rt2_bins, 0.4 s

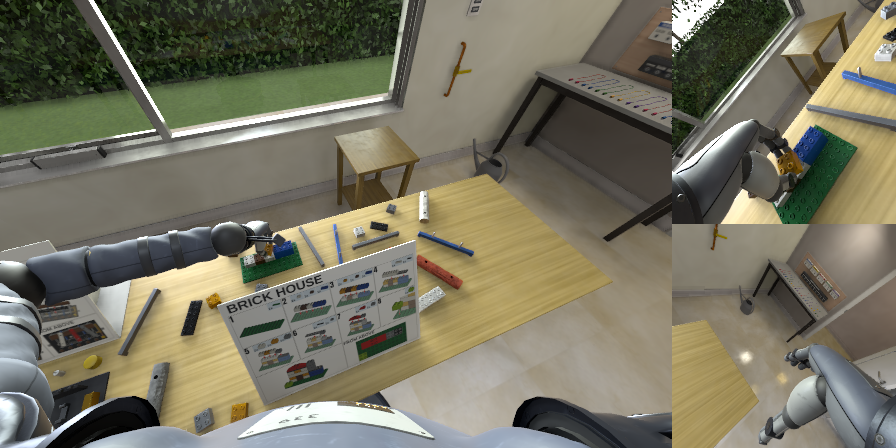R 477 -698 487, 0 0 -100, 69 -72 0, 96, tips 15 -12 123, 21 106 124, 4 106 125, -13 107 122, -28 104 102. L 519 214 84, -1 0 -100, -100 3 1, 25, tips 15 -26 124, 23 -66 125, 6 -67 125, -10 -43 56, -22 -42 51. Base. Head 0 52. Camera 126 0 697, 62 0 -78, 0 -100 0

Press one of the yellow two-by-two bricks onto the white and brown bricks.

0 128 128 128 128 128 128 0 128 128 128 128 128 128 128 128 128 128 128 128 128 128 128 134 134 128 127 128 180 228 128 128 128 128 128 128 128 128 128 128 128 128 128 128 128 128 128 128 128 128
